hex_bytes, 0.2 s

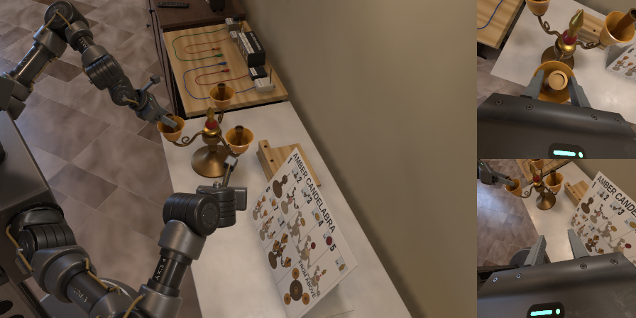R -40 839 699, 3 67 74, 100 0 -5, 44. L -236 971 1123, 58 77 25, 41 -1 -91, 48. Base. Camera 1215, -1 72 69, 100 1 0

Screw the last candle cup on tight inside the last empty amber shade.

8008008008008008009A57FE7FE807A1A6EA50C90F800800800
